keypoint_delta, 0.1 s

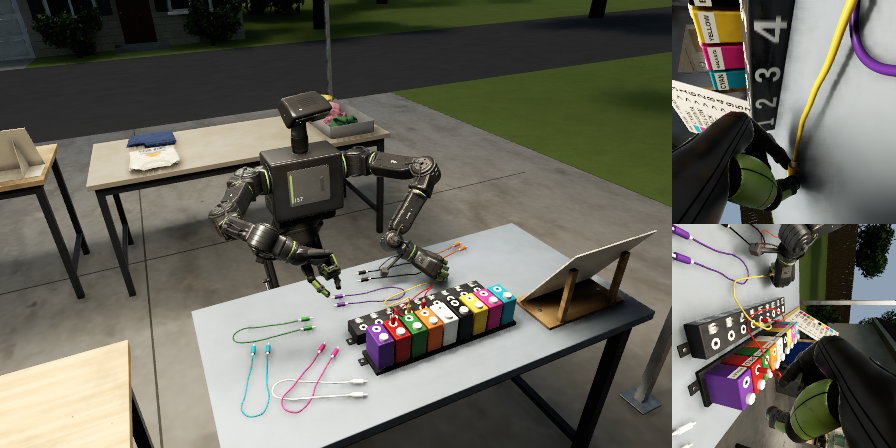R -39 718 943, 50 72 -49, 70 -1 71, 12, tips 15 28 124, 15 66 125, 7 43 74, -10 40 66, -22 39 59. L 327 920 1259, 64 65 41, -54 1 84, 1, tips 16 -35 124, 16 -58 126, 7 -44 69, -10 -41 61, -21 -40 55. Base. Camera 935, -2 49 87, 100 4 0

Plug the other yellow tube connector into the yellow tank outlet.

R500500500503500503497500497t500500500i500500500m500500500r500500500l501500499 L500503500503500496498500504t501495499i501505498m500500500r500500500l500500499 B500500500
